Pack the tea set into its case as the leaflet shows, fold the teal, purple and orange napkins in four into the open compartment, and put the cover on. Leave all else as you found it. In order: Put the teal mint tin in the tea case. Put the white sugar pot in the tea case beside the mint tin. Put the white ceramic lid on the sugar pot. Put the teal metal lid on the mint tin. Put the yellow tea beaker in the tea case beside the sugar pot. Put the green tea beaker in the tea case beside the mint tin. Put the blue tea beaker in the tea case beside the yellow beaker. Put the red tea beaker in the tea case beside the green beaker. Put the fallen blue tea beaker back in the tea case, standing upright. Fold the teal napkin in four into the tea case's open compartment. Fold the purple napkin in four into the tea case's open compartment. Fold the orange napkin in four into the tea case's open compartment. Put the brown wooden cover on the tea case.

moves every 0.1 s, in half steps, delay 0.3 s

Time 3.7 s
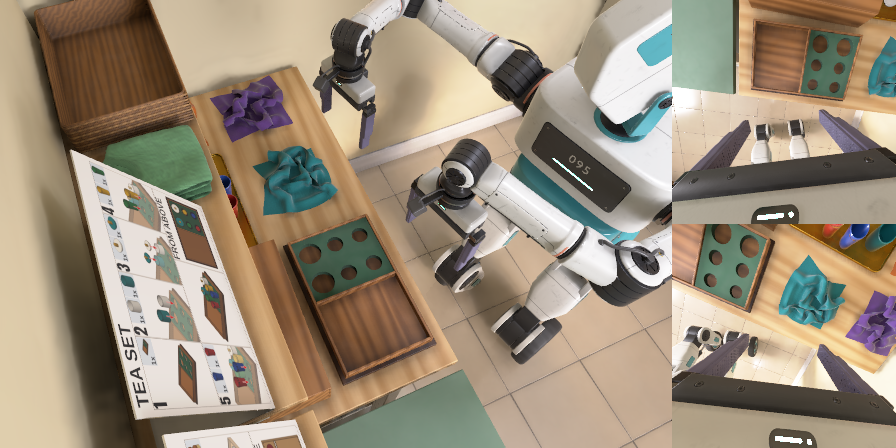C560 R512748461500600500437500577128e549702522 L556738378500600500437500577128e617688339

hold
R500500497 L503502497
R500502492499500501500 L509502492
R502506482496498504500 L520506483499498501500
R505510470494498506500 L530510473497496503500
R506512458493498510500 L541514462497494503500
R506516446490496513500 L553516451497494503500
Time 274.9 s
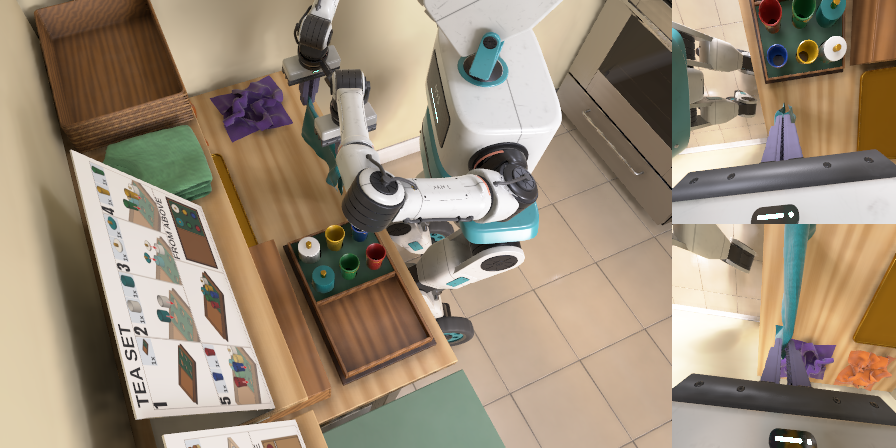C560 R488762494491598519409499460009e521678550 L511762443500600500408500460002e520683369

hold
hold
hold
hold
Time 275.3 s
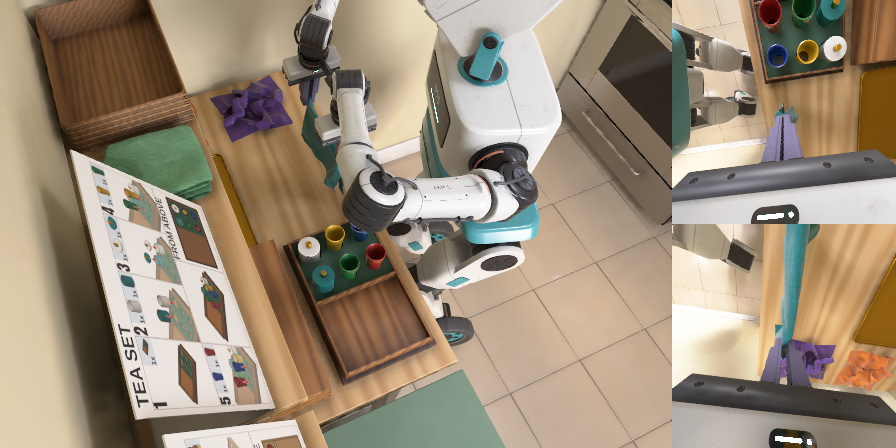C560 R488762494491598519409499460009e521678550 L511762443500600500408500460002e520683369

hold
hold
hold
hold
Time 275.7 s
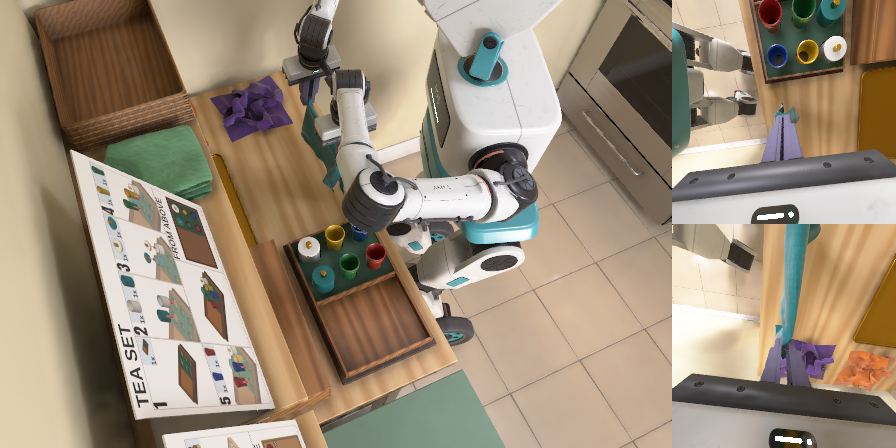C560 R488762494491598519409499460009e521678550 L511762443500600500408500460002e520683369

hold
hold
hold
hold
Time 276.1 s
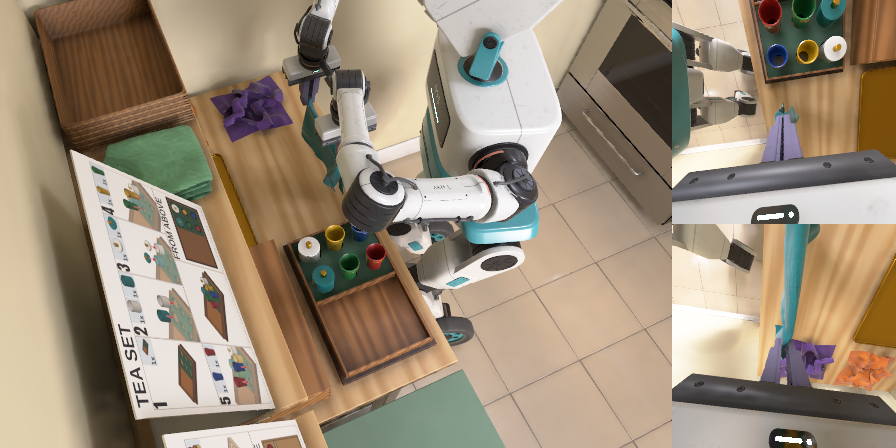C560 R488762494491598519409499460009e521678550 L511762443500600500408500460002e520683369

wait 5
R500502500 L500502500
R500506500 L500506500
R500514500 L500512500
R500520500 L499518499
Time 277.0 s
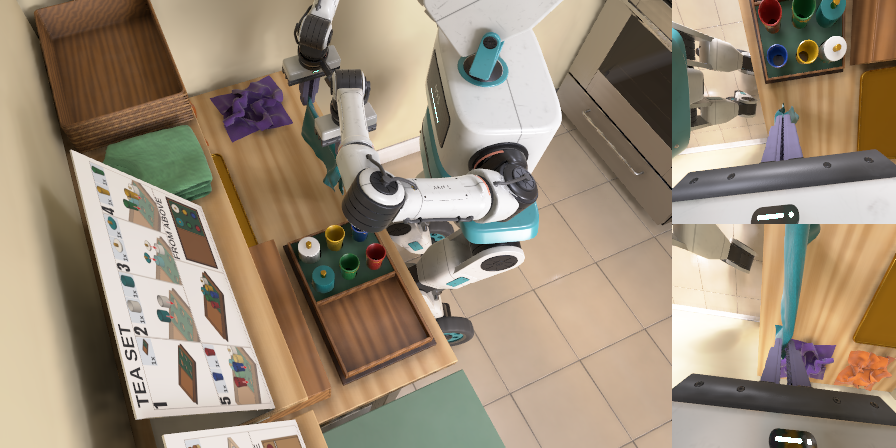C560 R488762494491598519409499460009e521678550 L511762443500600500408500460002e520683369

R500526500 L499526499
R499530499 L499530499
R497532500 L499532499
R497532500 L497532500
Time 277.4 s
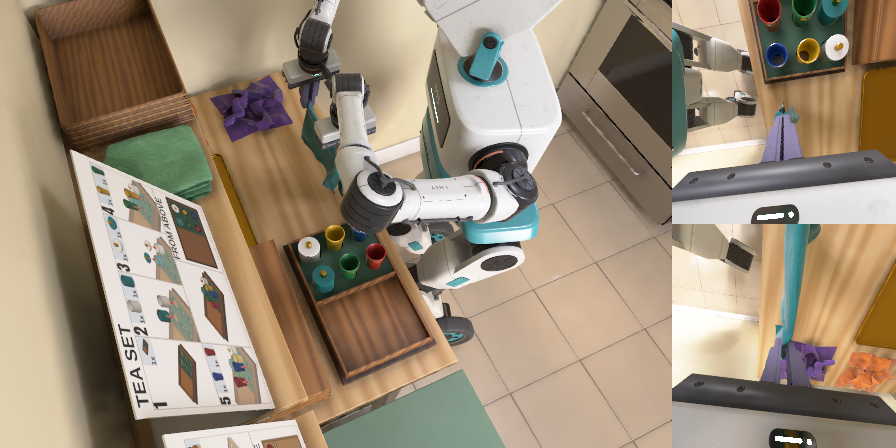C560 R488766494491598519409499460009e520679549 L511765443500600500408500460002e519684369

R494530497501500499500 L494532497501498499500
R490528496 L490530496
R486526494503502497500 L487526493501500496500
R482524493501502496500 L483522491501500496500
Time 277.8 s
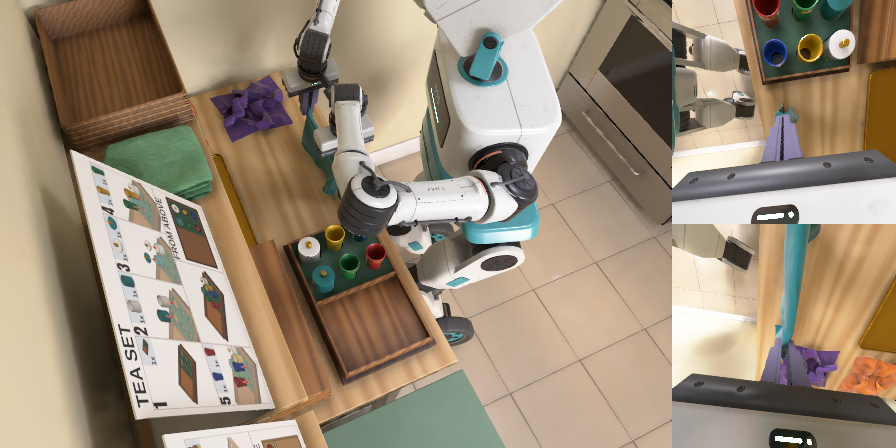C560 R487773494491598519409500460009e518682549 L510772443500600500408500460002e518688370

R480522491501500496500e485510476 L479522490503500494500
R477520491501500496500e486508474 L476520490503500494500
R476520490501502496500 L477520488503500494500
R476522490501502496500 L476520490
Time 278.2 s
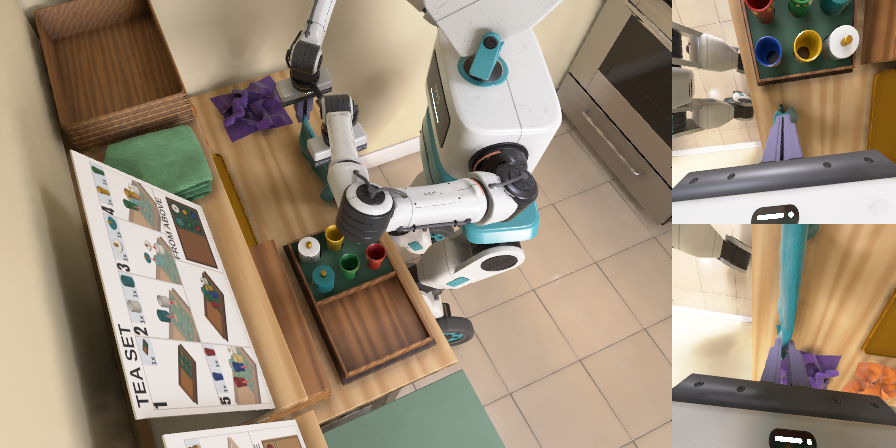C560 R484778493495598520408503461009e514686545 L507778441503600501408503460002e517692368

R476520490501500496500 L476522490503500497500
R476520490503500497500 L477520488501500496500
R476520490503502497500 L477520488501500496500
R476520490501502496500 L476520490501500496500
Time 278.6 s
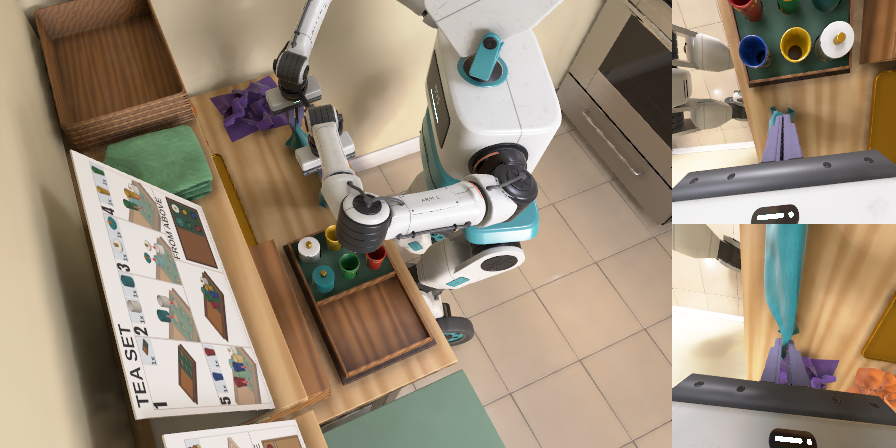C560 R479783491498598522408507461009e511689539 L502783439507600503409508460002e516697366

R476520490501500496500 L476520490501500496500
R476520490501500496500 L477520488501500496500
R476520490 L477520488503500497500
R477520488501502499500 L476520490503500497500
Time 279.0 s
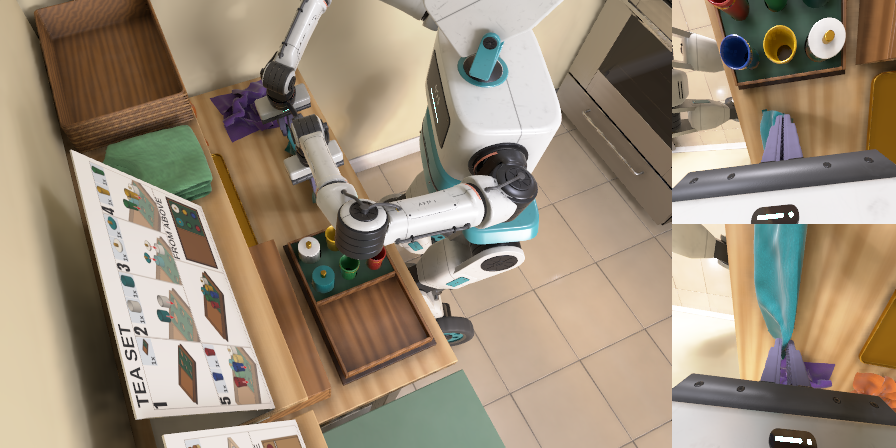C560 R474787489502597524408511462009e508693534 L497787436511599505409511460002e516701365

R476520490503502497500 L476520490501498496500
R476522490501500496500 L477522491501500496500
R476522490501500496500 L476522490501500496500
R477520488 L476520490501500496500
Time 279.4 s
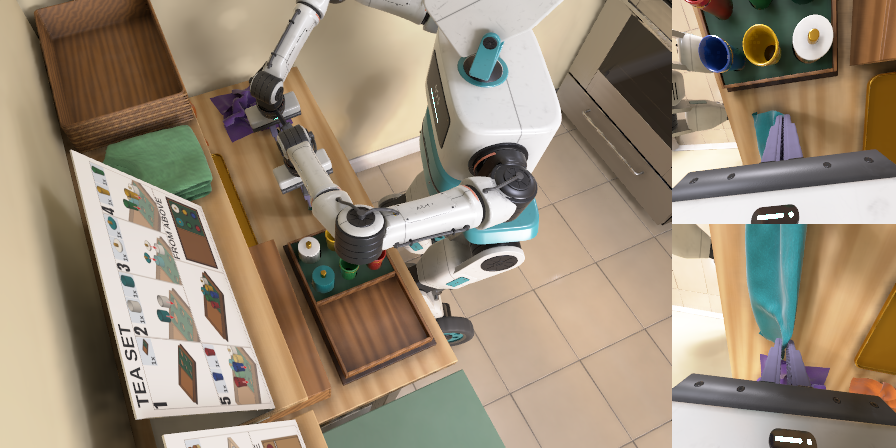C560 R469791487504597525408513463009e505698528 L492791434513599506409514461002e515705365

R477520488501500499500 L477520488503500497500
R477520491501500496500 L479520490503500497500
R477522491501502496500 L477522491
R479522490 L477520491500500497500
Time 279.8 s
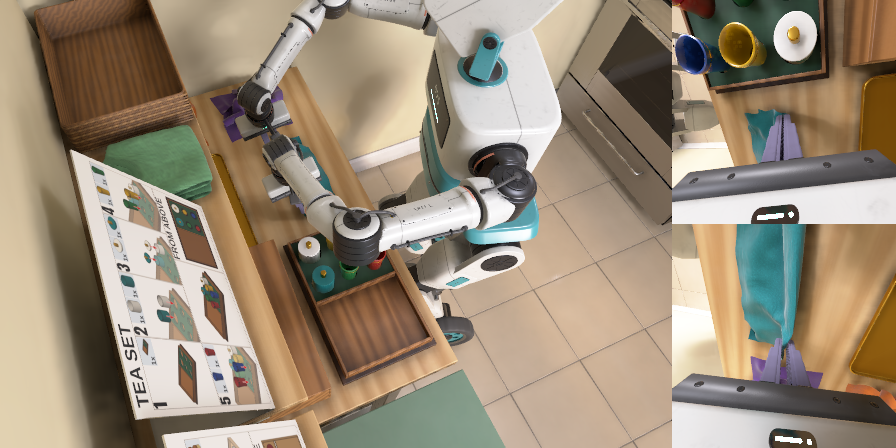C560 R464796484508596526408517464009e503703521 L486796432517598508410519461002e515709366

R480518491501500499500 L482518493501500496500
R483512494501500499500 L485514493
R490508496501500499500 L489510494
R494506497 L494504497
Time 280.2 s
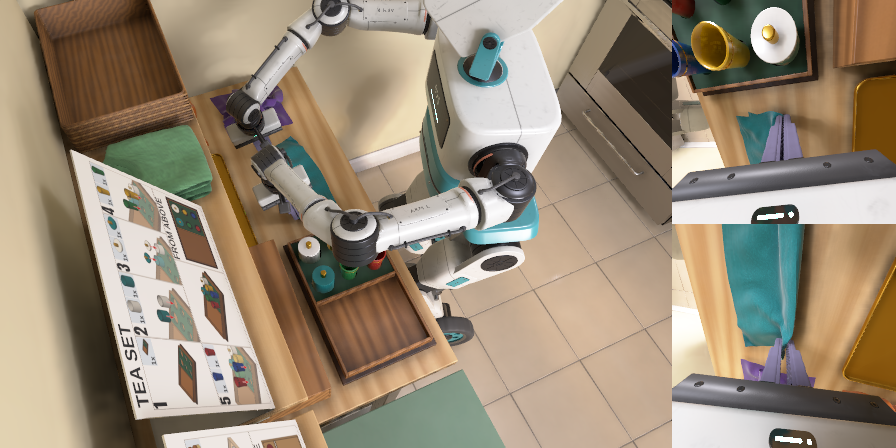C560 R459800482511596527409520465009e502710514 L482800430519598509410521461002e514713367

L497502500500500500500
hold
L500500500
hold
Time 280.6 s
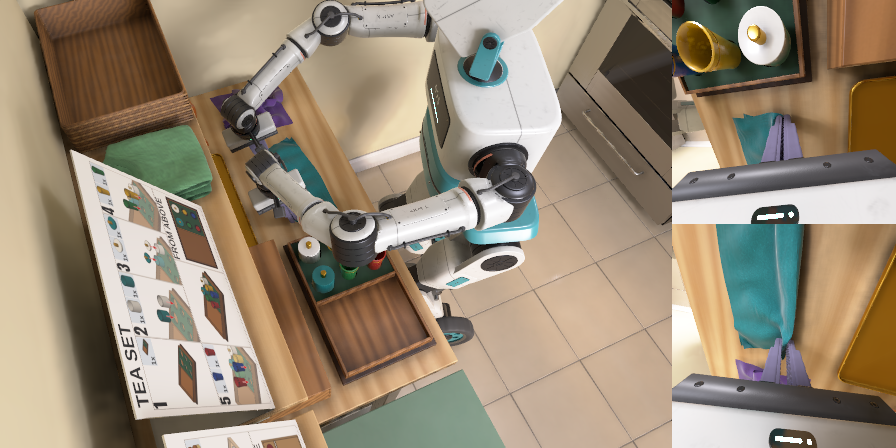C560 R457803481512595528409522465009e502713509 L480802429520597509411522461002e514715368

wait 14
R499496499e500492497 L500496500
R499492499500500503500e500486500 L499492501
R499486499499498504500 L497486500499500504500
R499480499497498506500 L499480499497500506500
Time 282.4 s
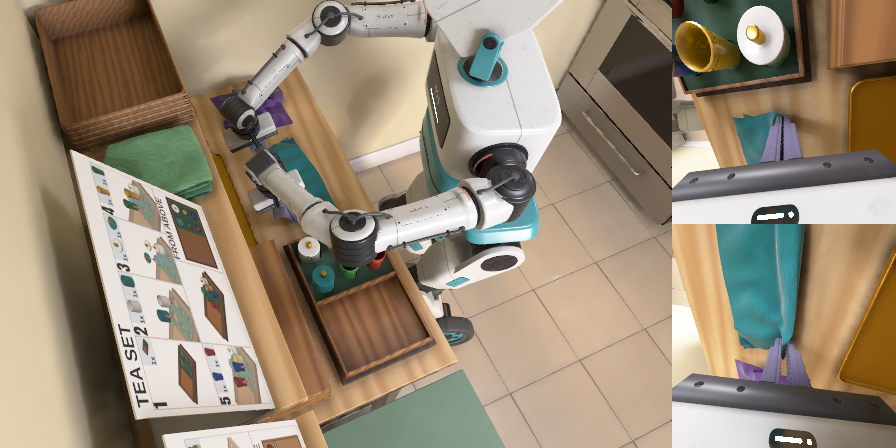C560 R457803481512595528409521465009e502713509 L480802429520597509411522461002e514715368

R496468499497500506500 L497468497497500506500
R496462499496500507500 L497462497496500507500
R496458499497498508500 L496460499497500508500
R496458499497498508500 L496460499497500508500
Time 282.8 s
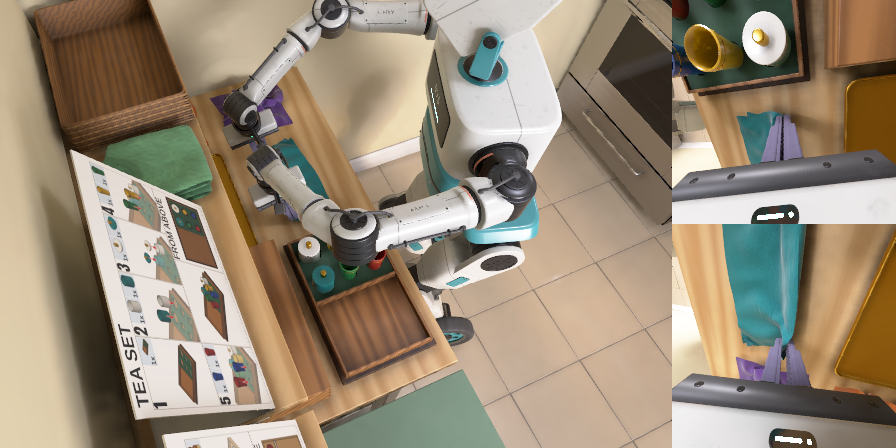C560 R456799481508596527409518464009e502710511 L479799429518598508410519461002e514713368

R494460497496498507500e505466517 L494460497496500507500
R493460499496498507500 L494458497494500508500
R492460497496498507500 L493460496496500507500
R489458494497498506500 L489460494496498507500
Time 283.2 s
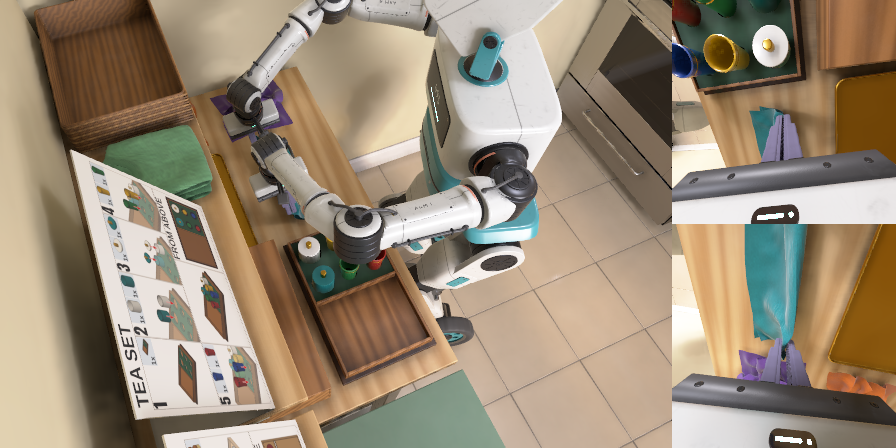C560 R455790480502597524408511462009e503703516 L478790428511599506409512461002e515707366

R485460493497500506500 L485462493497498506500
R482462493497500506500 L483462491497500506500
R482464493497498506500 L483464491499500504500
R483466491499498504500 L482466493499500504500
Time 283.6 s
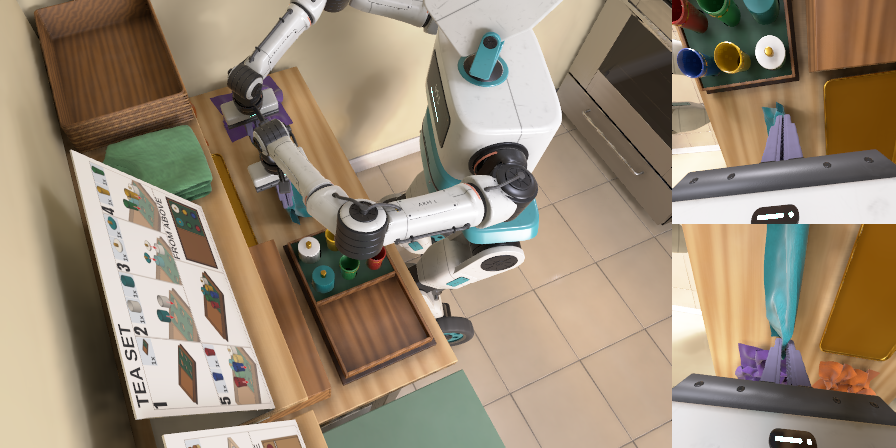C560 R453781479497598521408506461009e504697519 L476781427505600502409506460002e516701365

R485474493499500504500 L485474493499500504500
R489484494500500503500 L489484494499500504500
R493496499500500503500e501494496 L493496496
R497506500e501496499 L497506500499500501500
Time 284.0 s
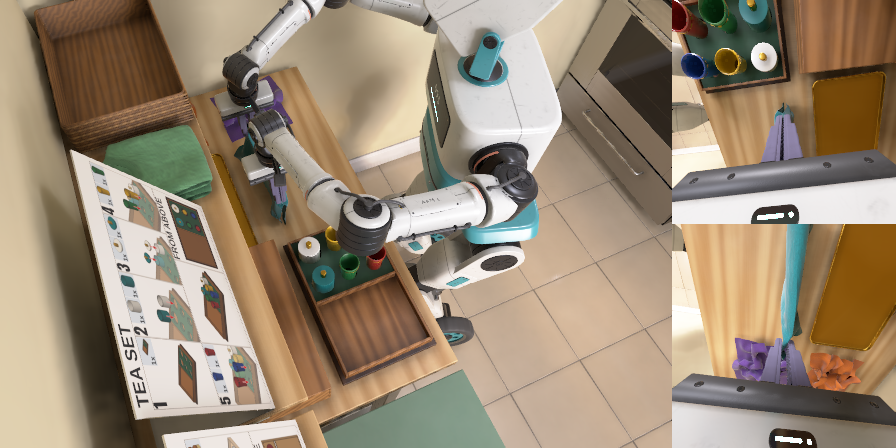C560 R449773478493598519408501460009e505694519 L472773426502600501409502460002e516697365

R503516500499500501500e500500506 L501516501e500496506
R507520501 L506520503499500501500e499498504
R510520507499498501500 L511518506
R513518507500498503500 L515518507500500503500
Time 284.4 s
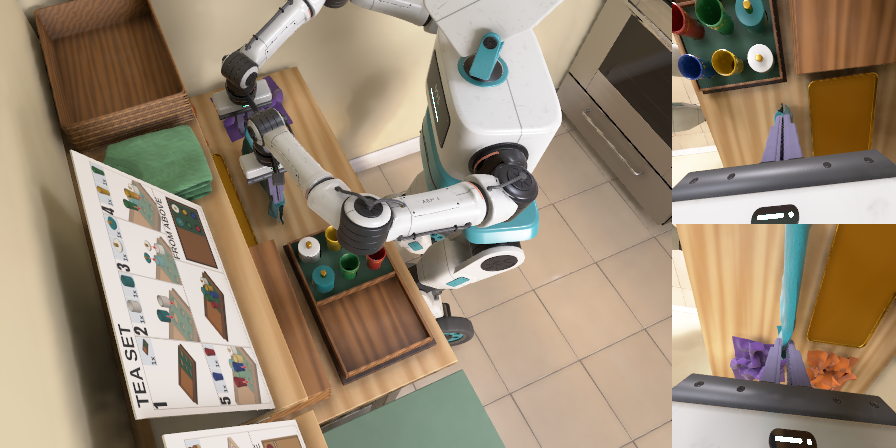C560 R448773477491598519408500460009e505693518 L471773425500600501408500460002e517697365

R518518507499500504500 L518518507499500504500
R523516509499500504500 L521518507497500506500
R524516510497498503500 L521516510497500506500
R521514510497498506500 L521514510499500504500
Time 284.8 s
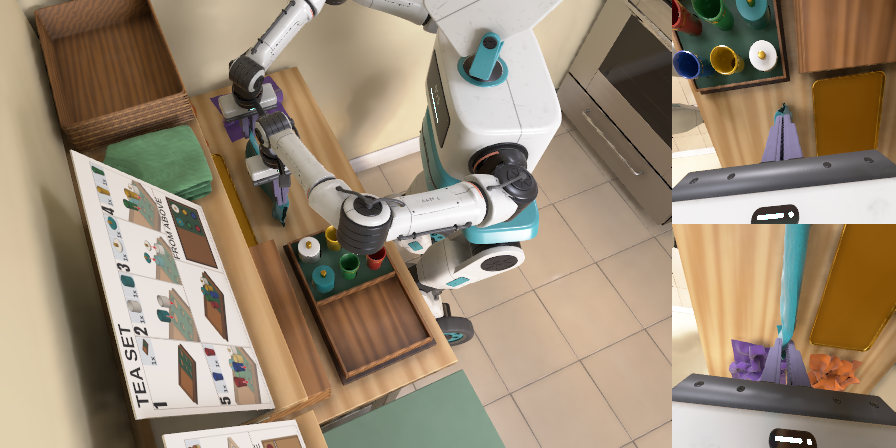C560 R451777478489598519409498459009e505693521 L474777426498600500408498460002e517697365

R523516512497500506500 L524516510499500504500
R524518510499500504500 L524518510497500506500
R524520510499498504500 L524520510497500506500
R521520510497498506500 L521520510499500504500
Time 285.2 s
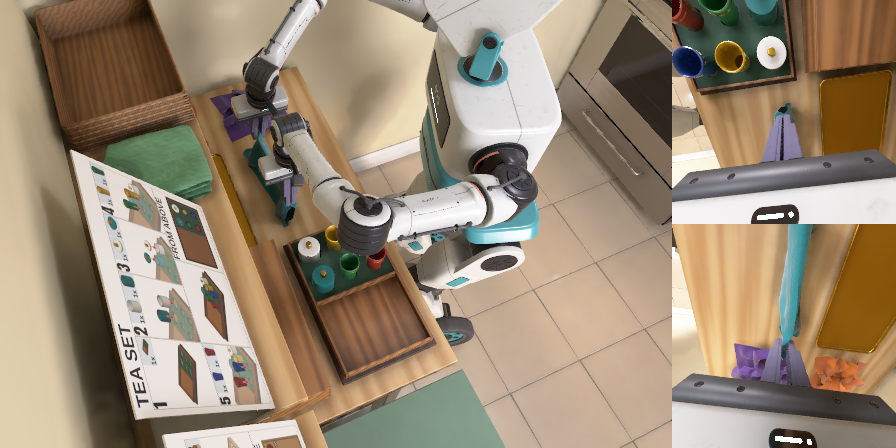C560 R456781480485597516409493458010e506692527 L479781428495600498409494460002e517697365

R521520510e507496521 L521520510499500504500
R521520510497500503500e507494518 L523520509497500506500
R523520509497500506500 L523520509497500506500
R523520509497498506500 L523520512497500506500
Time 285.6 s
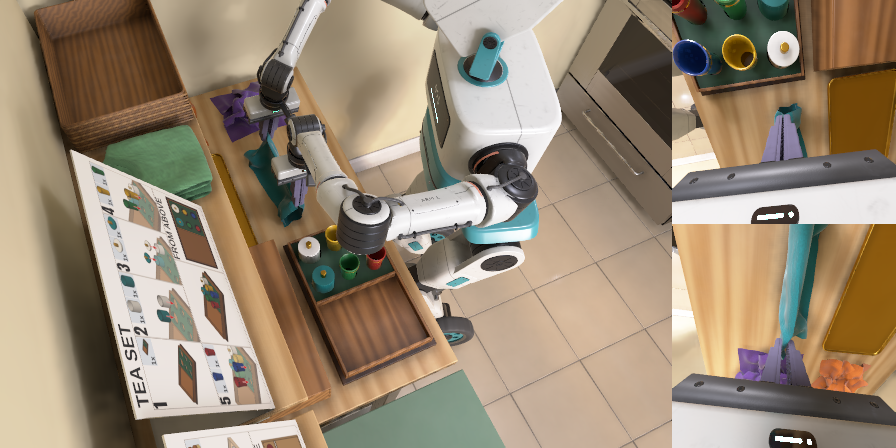C560 R461785483481597515410489458010e508692533 L484785431491599496409490460002e516697366

R523522512499498504500 L521522510
R521522510499500504500 L523522509499500504500
R523520509497500506500 L523520509497500506500
R523520509497498506500 L524520510497500506500
